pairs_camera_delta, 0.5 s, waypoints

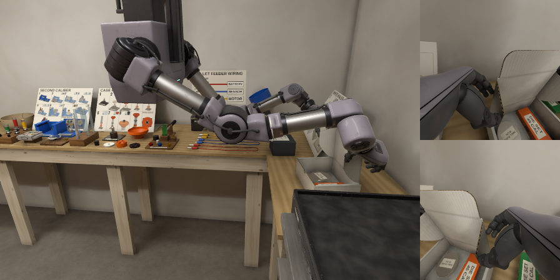R 476 60 835, 2 48 88, 100 -5 0, 44, tips 14 13 125, 23 70 124, 5 74 125, -13 70 122, -33 71 109. L 483 -26 1066, -1 94 -35, -100 2 9, 43, tips 14 -15 124, 23 -72 125, 5 -74 125, -13 -71 122, -33 -71 109. Base. Camera 535, -2 -94 -35

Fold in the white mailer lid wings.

R: position x=+11 y=+3 z=+1 rotation rx=+0.6 ry=-1.0 rz=-0.6 grip=-2 thumb thumb_x=+2 thumb_y=+4 thumb_z=+0 index index_x=+0 index_y=+3 index_z=+1 middle middle_x=+0 middle_y=+0 middle_z=+0 ring ring_x=+0 ring_y=+0 ring_z=+0 little little_x=+0 little_y=+0 little_z=+0 | L: position x=+11 y=+3 z=+2 rotation rx=-0.7 ry=+1.1 rz=+0.4 grip=-1 thumb thumb_x=+2 thumb_y=-3 thumb_z=+0 index index_x=+0 index_y=-2 index_z=+1 middle middle_x=+0 middle_y=+0 middle_z=+0 ring ring_x=+0 ring_y=+0 ring_z=+0 little little_x=+0 little_y=+0 little_z=+0 | base forward=+0 left=+0 turn_left=+0.0
